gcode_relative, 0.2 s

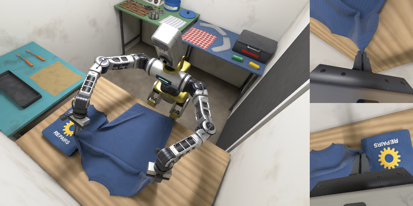R 673 -216 971, 47 -4 -88, -1 -100 4, 4. L 638 280 957, 33 -2 -95, -43 89 -16, 3. Base. Camera 819 322 1841, -53 -27 -80, -55 83 8

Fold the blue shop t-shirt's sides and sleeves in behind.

T1 G91 G1 X0.0 Y0.0 Z0.0 A0.0 B0.0 C0.0 S3.8
T2 G91 G1 X-2.3 Y19.2 Z-14.6 A0.0 B1.5 C2.8 S1.8
